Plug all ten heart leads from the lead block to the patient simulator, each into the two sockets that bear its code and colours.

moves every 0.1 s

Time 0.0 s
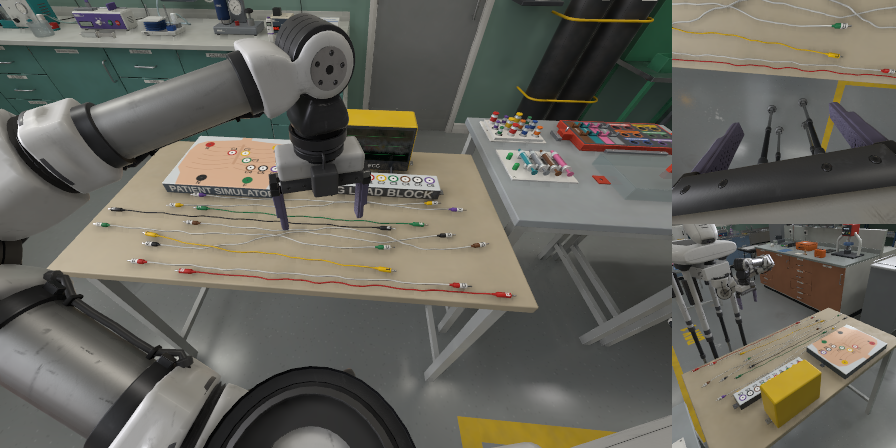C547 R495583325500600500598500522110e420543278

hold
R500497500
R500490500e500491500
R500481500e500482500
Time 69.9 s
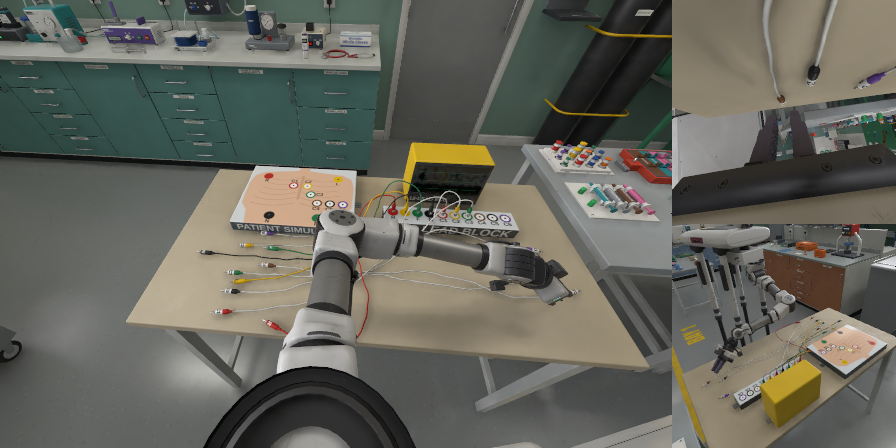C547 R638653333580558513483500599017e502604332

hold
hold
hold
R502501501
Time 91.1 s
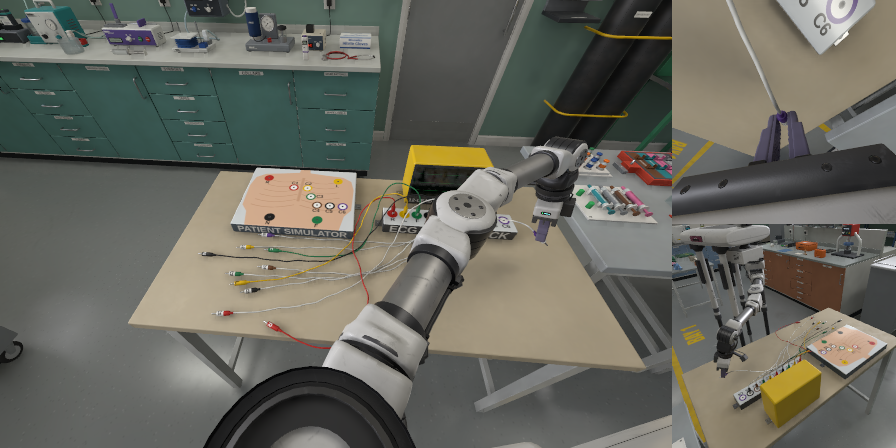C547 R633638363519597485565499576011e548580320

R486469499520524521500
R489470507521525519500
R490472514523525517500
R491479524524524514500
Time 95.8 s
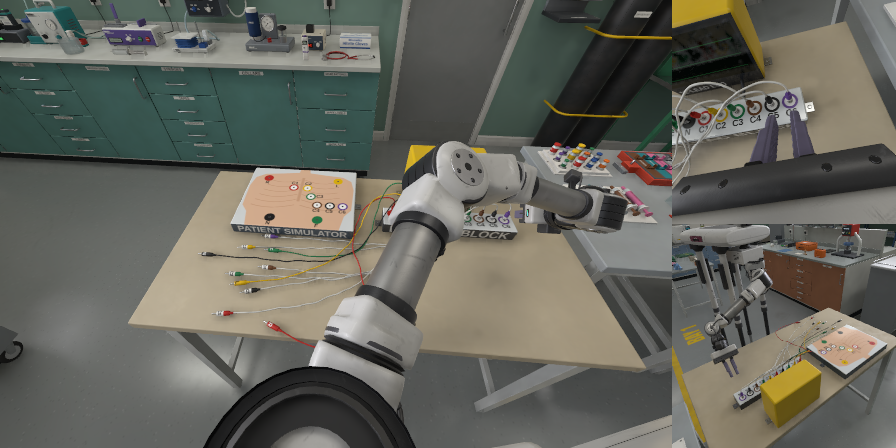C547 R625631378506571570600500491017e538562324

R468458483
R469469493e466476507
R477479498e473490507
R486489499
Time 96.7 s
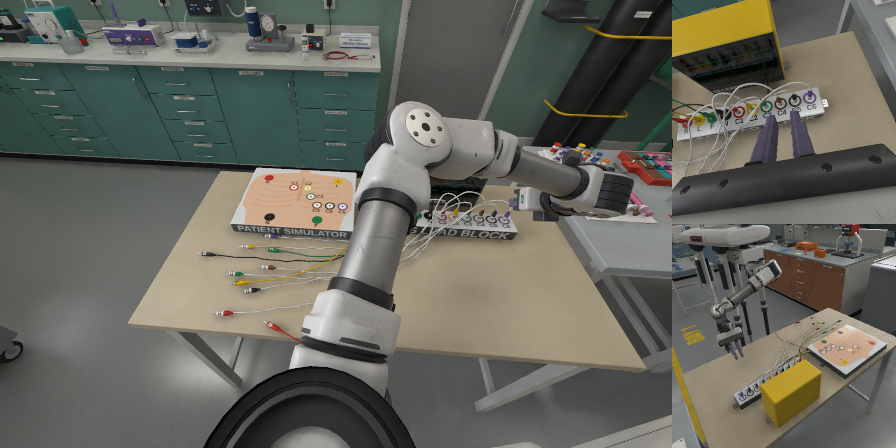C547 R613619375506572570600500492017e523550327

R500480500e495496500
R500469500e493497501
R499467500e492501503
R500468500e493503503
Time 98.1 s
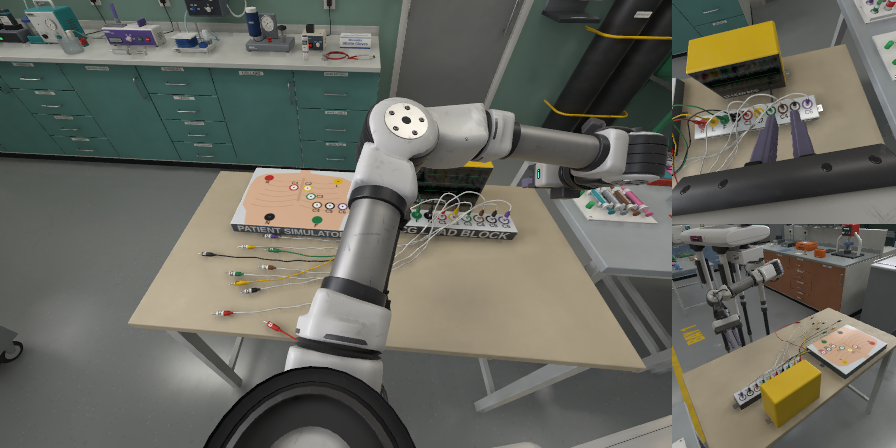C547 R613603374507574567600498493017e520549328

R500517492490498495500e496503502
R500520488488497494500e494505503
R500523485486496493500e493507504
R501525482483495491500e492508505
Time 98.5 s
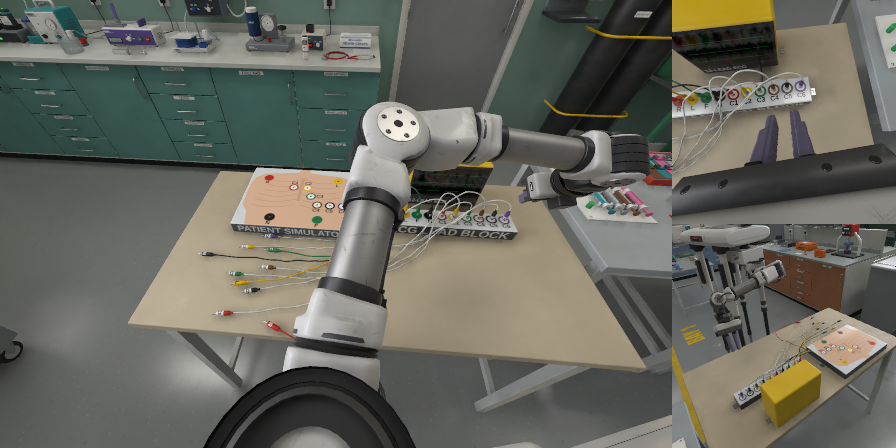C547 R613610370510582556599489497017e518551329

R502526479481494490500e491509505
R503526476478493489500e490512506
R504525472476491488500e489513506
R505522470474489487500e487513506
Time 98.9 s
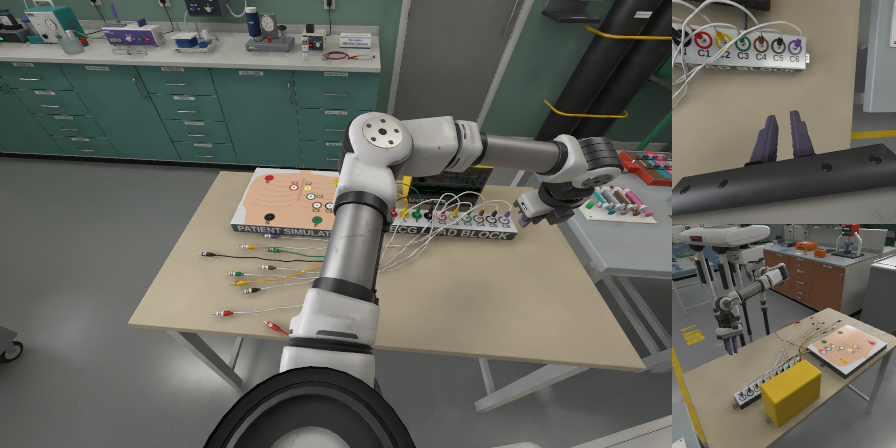C547 R615622358521594528595474516017e514555331

R507520467472487486500e486512505
R509514466469484485500e486515506
R510509465467482485500e484517506
R512501467465480484500e482518506
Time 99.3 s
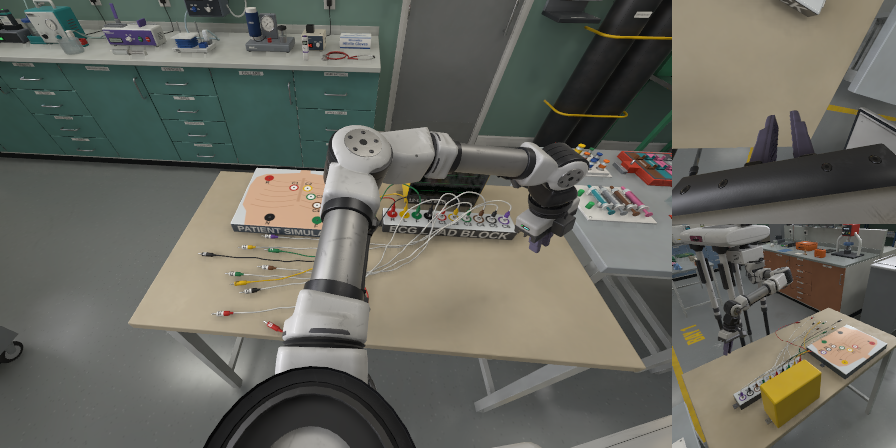C547 R618628345538592495581469549017e508561333

R514495469463479484500e481519505
R515486474461477485500e481518504
R515480481460475485500e481520504
R515473490458473486500e478522503
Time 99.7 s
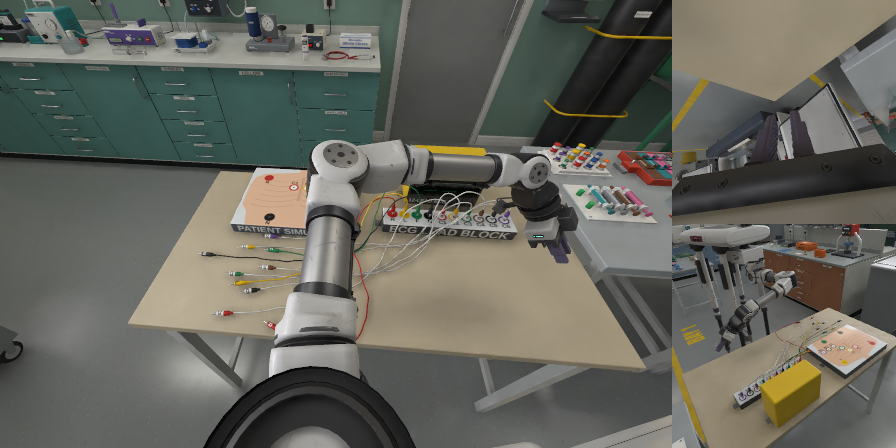C547 R624622335563570468553491584017e501568335

R514468499456471487500e477523502
R511465509453470488500e477523501
R508464520452470488500e476524501
R503465532450470488500e477525499
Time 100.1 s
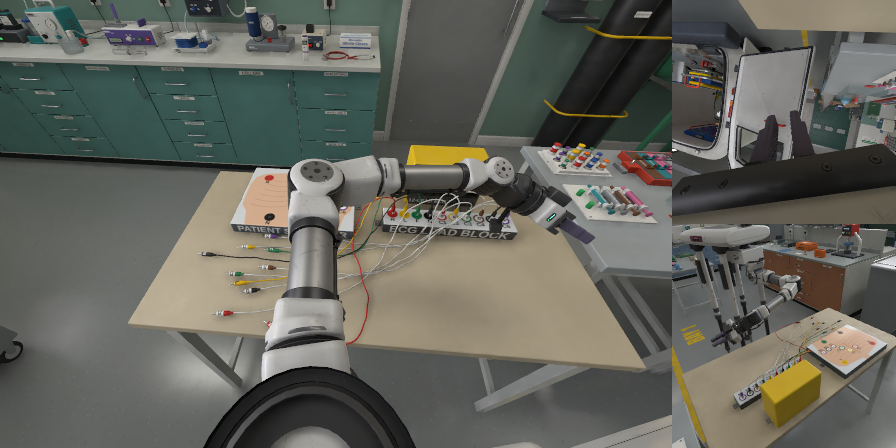C547 R629609340588534466517544588017e492577335

R498469543449470490500e478523498
R491476551447470491500e478524497
R485483557446471491500e476525495
R478492561445471491500e476525494
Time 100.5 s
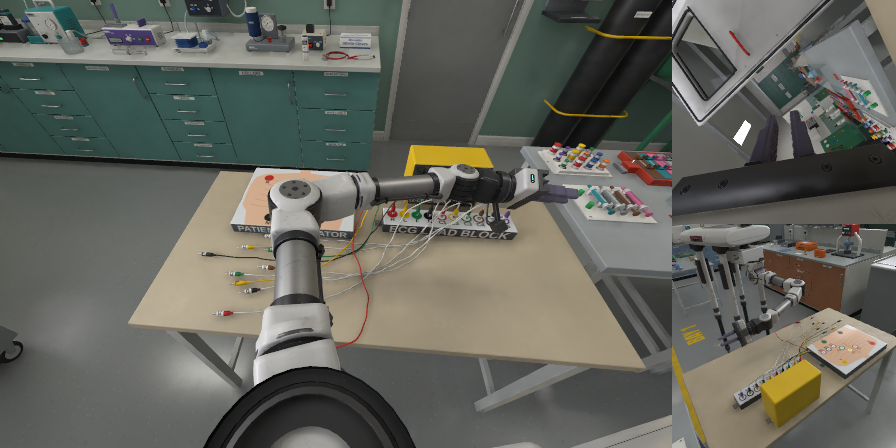C547 R624600361600505493498592538017e483585334

R473502563444473492500
R468512561443474492500
R464521556443476492500
R462531549443478492500
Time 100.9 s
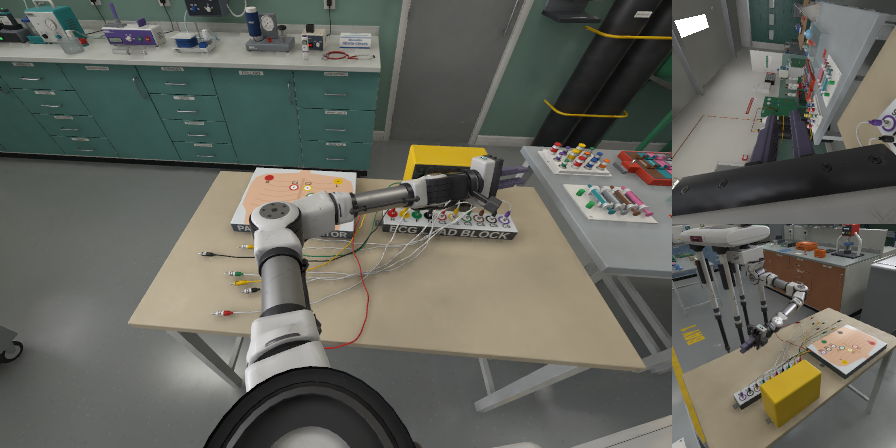C547 R611606384596503528508592461017e474595331

R460538542444479493500
R458545534444480493500e480520488
R454549527444481494500e478521486
R446554522444480496500e476518485
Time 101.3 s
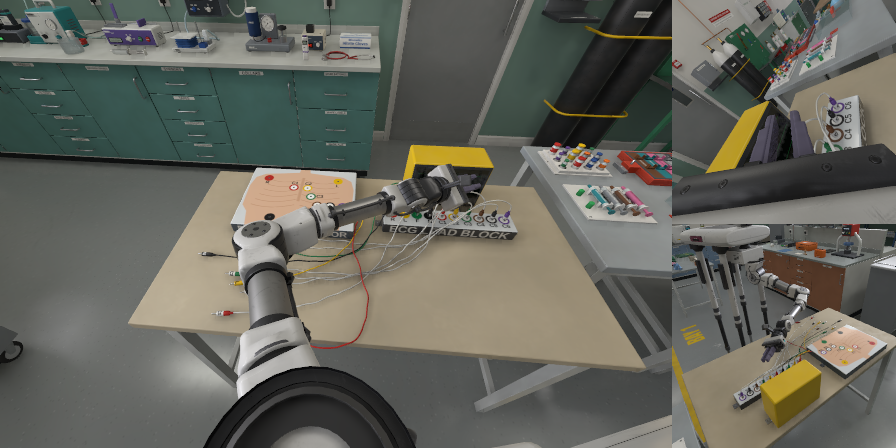C547 R593624397586524545534538414017e466603326

R433556520446479499500e471510484
R419555517451478504500e467502483
R408547515458479509500e465494483
R401539512466480514500
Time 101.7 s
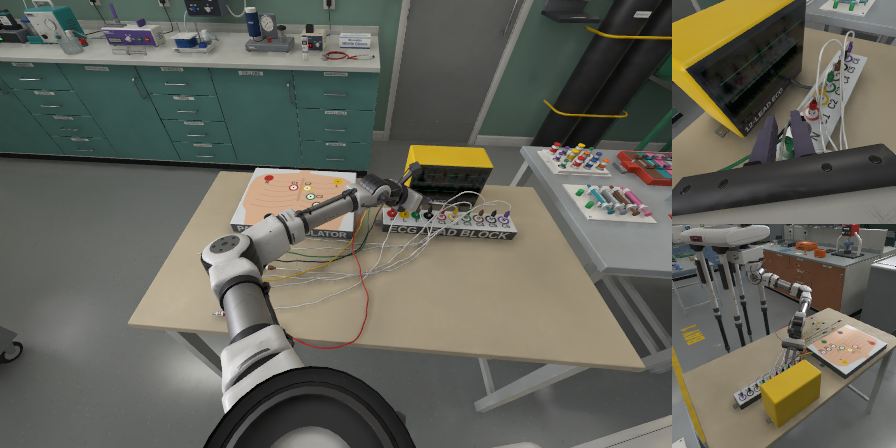C547 R561645402570558542560485421018e453606320

R390532513473480517500
R383527508477481520500
R498501501500500500500 B500500500
hold
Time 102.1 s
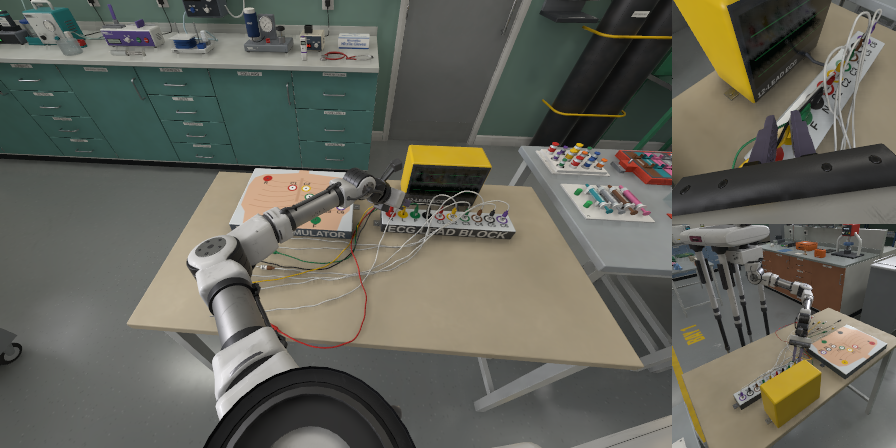C547 R553647402566565538565477428018e449604317

R495501501
hold
hold
hold
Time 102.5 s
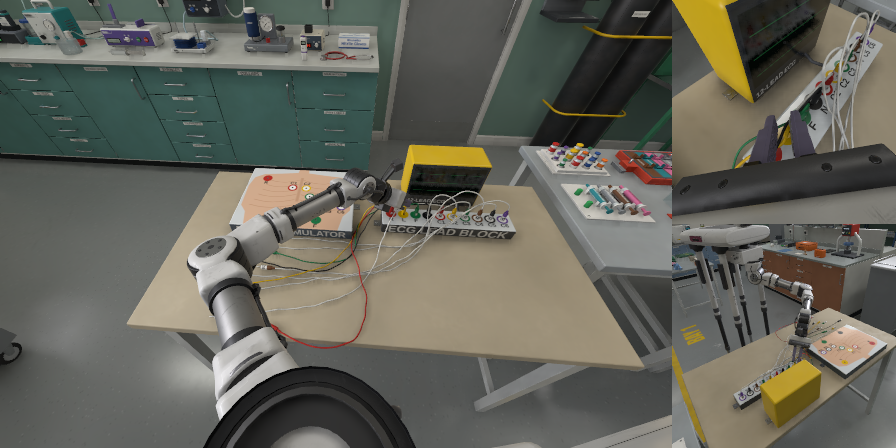C547 R553647402565565538565477428018e449604317

hold
hold
hold
R495501501
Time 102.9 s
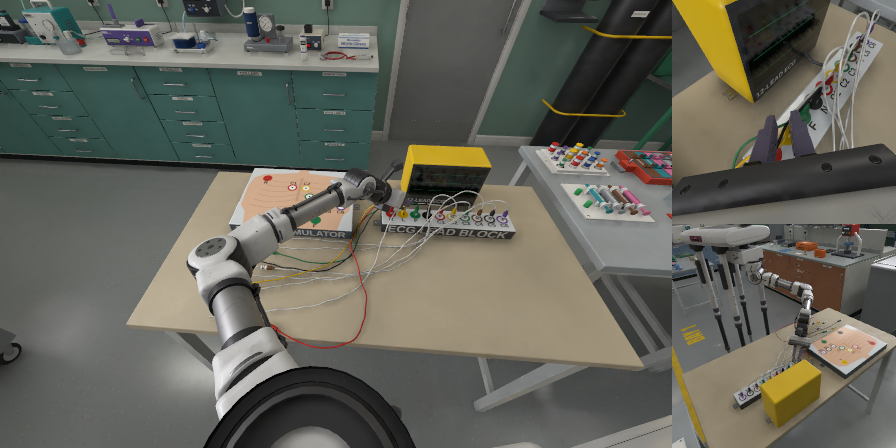C547 R553647402565565539565477428018e449604317

R496500500
R496499500
R495497499
R492494498
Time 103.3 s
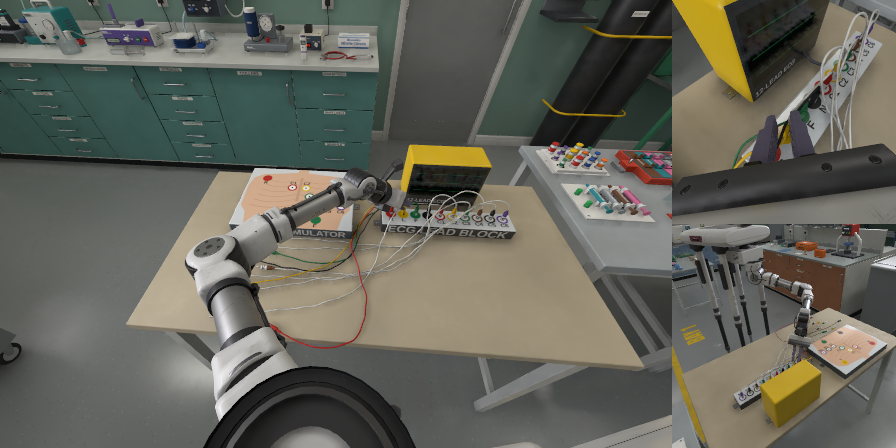C547 R553646401565566539566478428018e448604317

R490490497
R489484496e489488496
R488479495e488485496
R490472494e488483496
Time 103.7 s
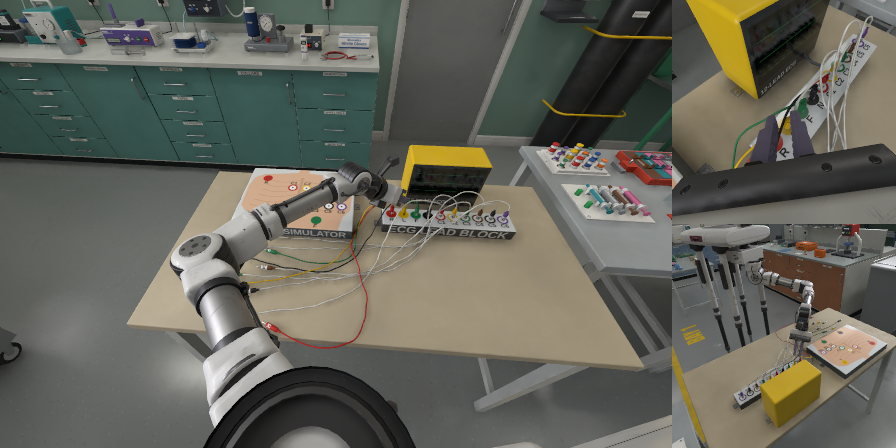C547 R549641399564566539567478429017e444600315

R493468494e490484497
R494464495e491482498
R495464496e493482499
R497469497e496485500
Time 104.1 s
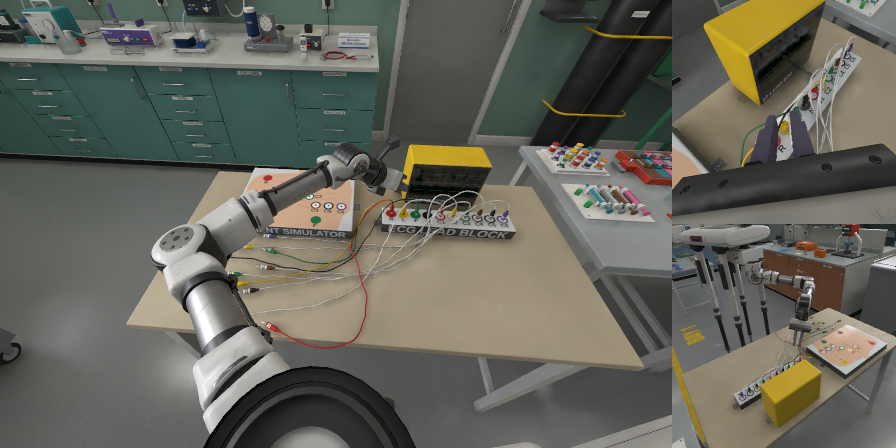C547 R546626397564566540567479428017e441593314

R498477498e497487500
R499488499
hold
R500500500
hold
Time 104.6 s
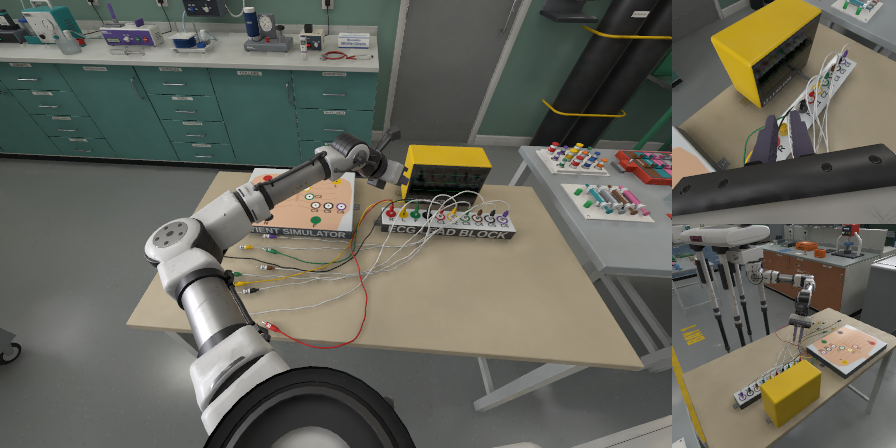C547 R546621396564566540566479428017e440590314

hold
R491500497499500501500
R480499493497498502500
R464498486495495504500
R452498481493493507500e473484476
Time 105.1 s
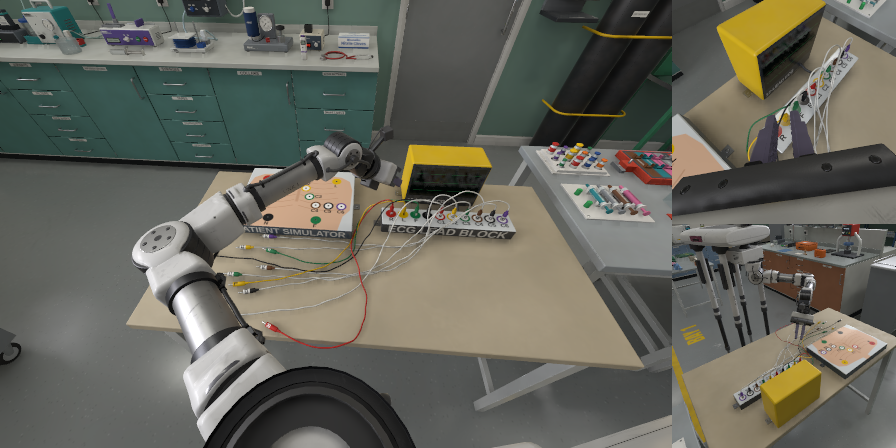C547 R540621395562568539568478430017e435589310

R441499478490491509500e470475472
R437500477488490511540e473471472
R435504477486488512540e477475473
R434506480485487512540
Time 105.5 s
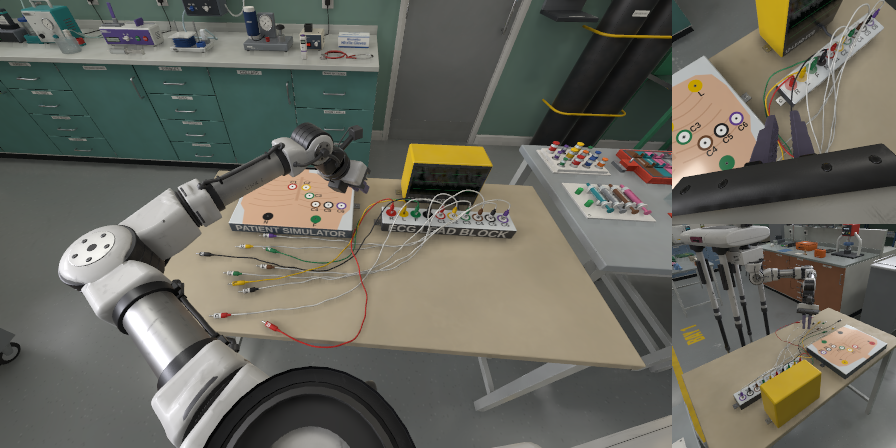C547 R517620386547580536579479443017e424578299

R434512482485487513540e486476479
R434517485485487513540e489476481
R434521488485487513531e493479486
R435525490485486513500
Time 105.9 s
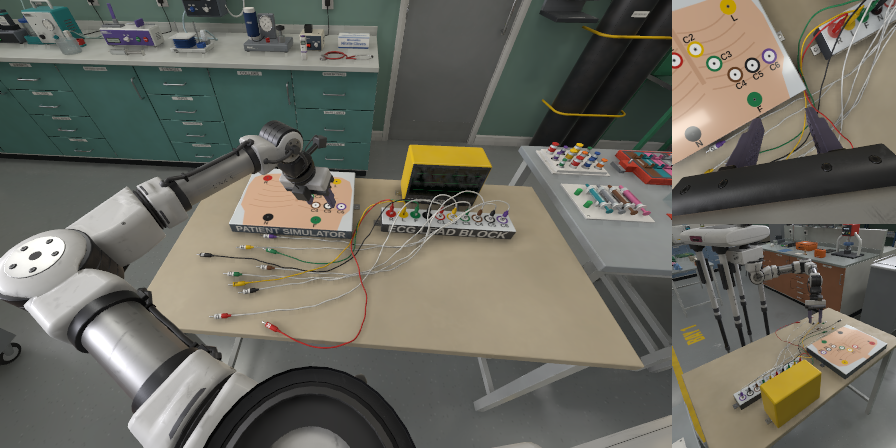C547 R490625379526593526591484463054e419571291

R437528494486487513500
R438532496486488512500e500499500
R440534497488489510500e501500502
R443534498490490509500e501502502
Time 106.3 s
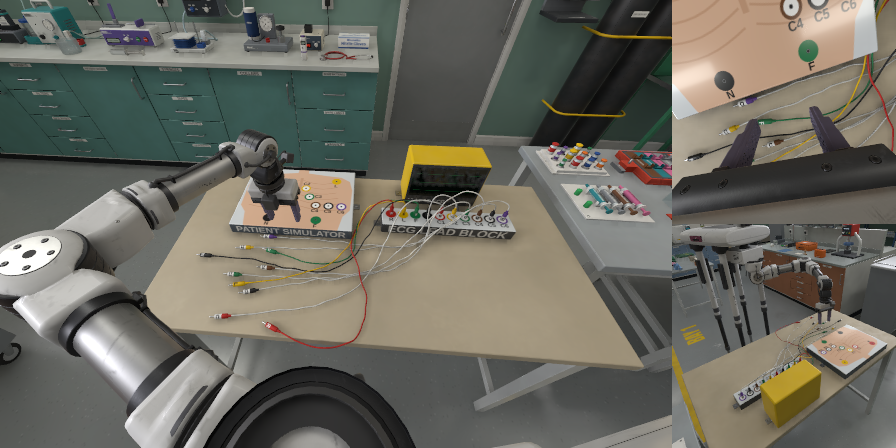C547 R465637376507599510598494482064e419570290

R454534503493493507500
R467533508496496505500
R483528511
R492522510
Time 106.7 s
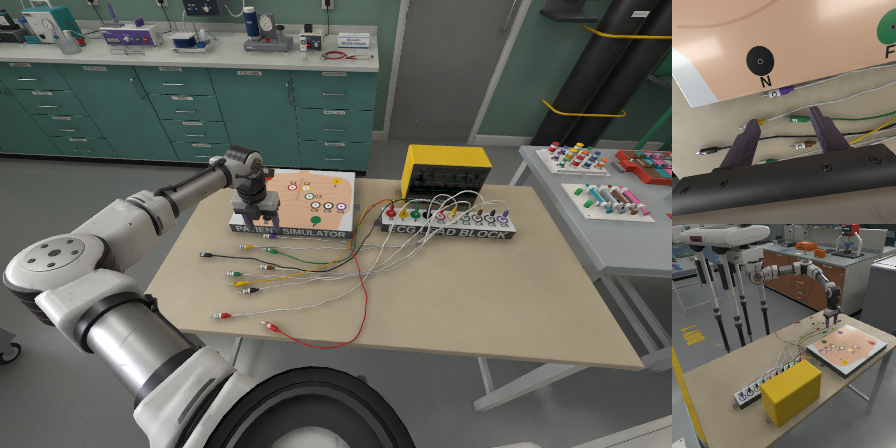C547 R447651377498600501600502491064e420575292

R498514509500500500500
R500509506
hold
hold
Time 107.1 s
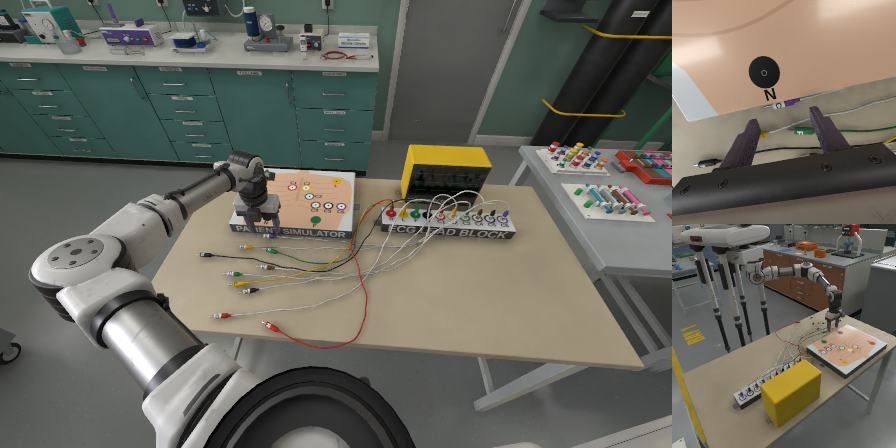C547 R447655380498600501600502491064e422578295

hold
R500500500500500500478
R500503501
R500505501
R500506501500500499500
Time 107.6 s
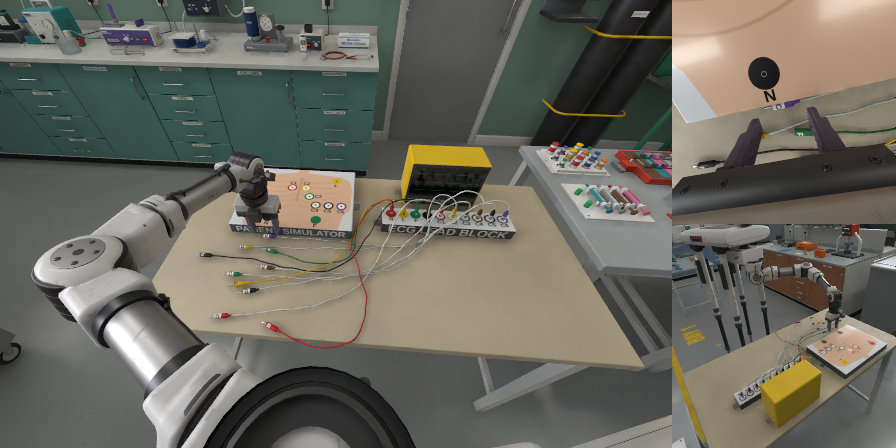C547 R447656380498600501600502491051e422578295

R500506501
R500506501500499499500
R501506501
R500506501
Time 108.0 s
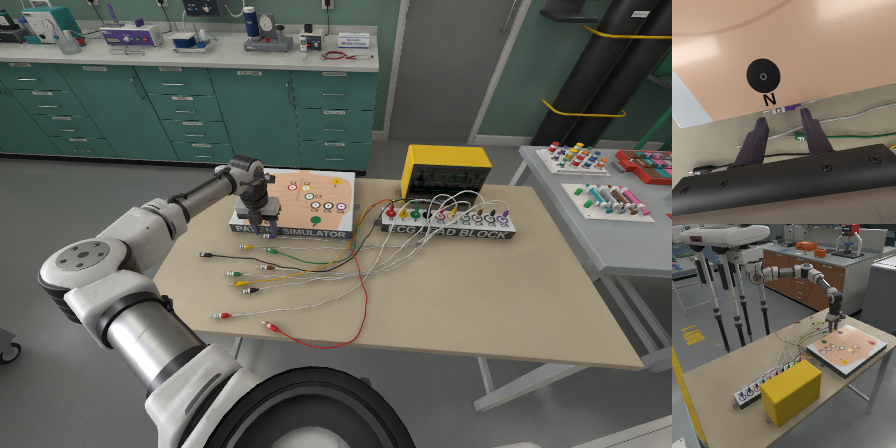C547 R447659380500600501600500492042e422580296

R500506500e501501502
R500506500e501501502
R500506500e501502502
R500506500e501504502
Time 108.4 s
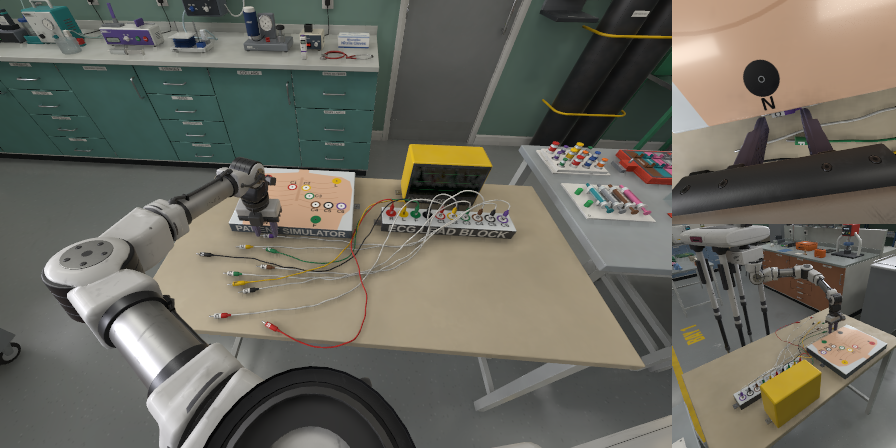C547 R447661381500600500600500492042e422581296

R500506500e501503502
R500507500e501504502
R500506500e501503502
R500504500e501502502
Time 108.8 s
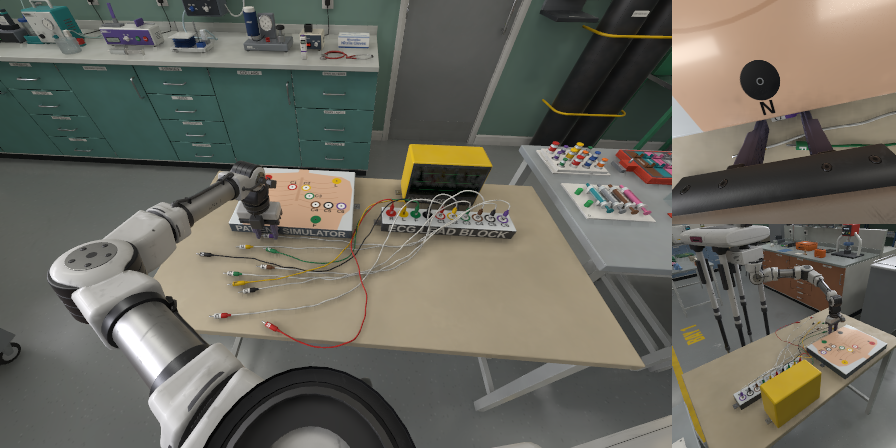C547 R447663381500600501600501492042e422582296

R500500500
hold
hold
hold
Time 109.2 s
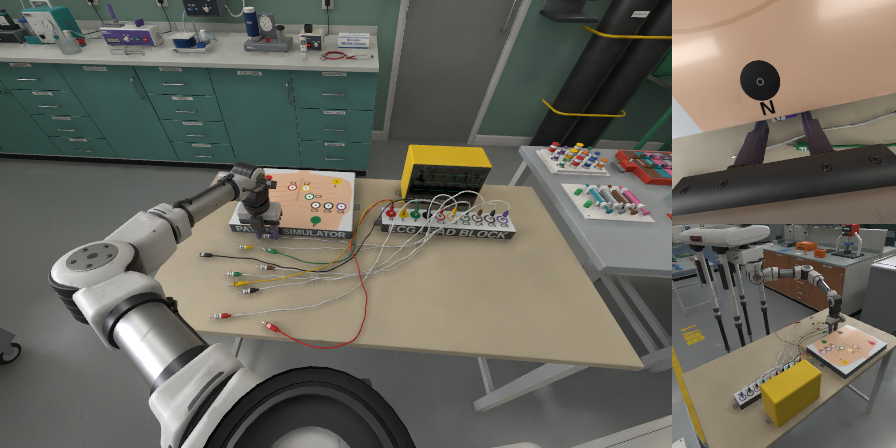C547 R447664381500600501600500492042e422582296

hold
hold
R500500499499500499500
R500500499499500499497
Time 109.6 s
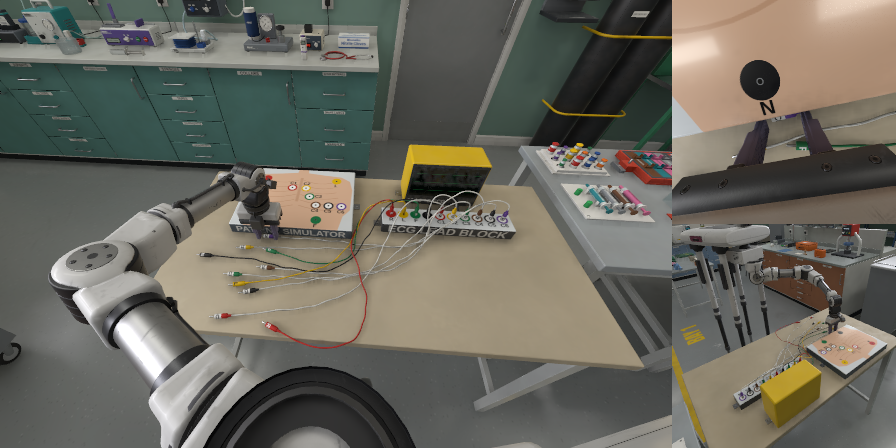C547 R447664381500600500600500492042e422582296

R500500500499500499496
hold
hold
hold
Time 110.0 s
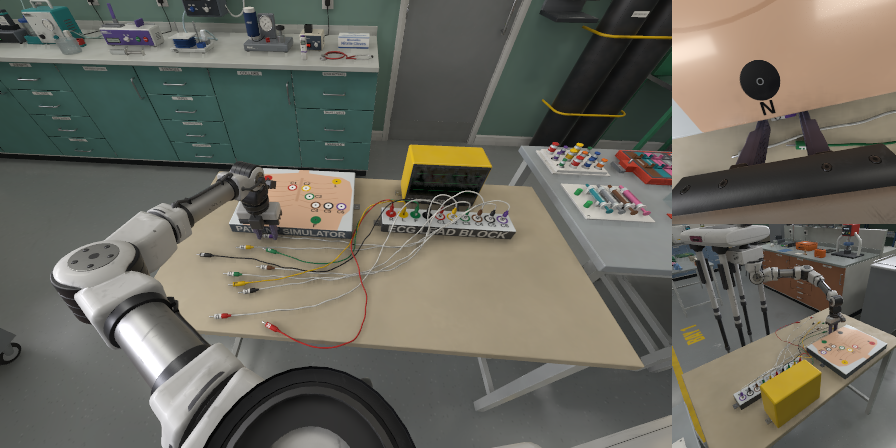C547 R447664380501600499600499492038e423583296

R500500500500500501497
hold
R500500500500500500497
hold
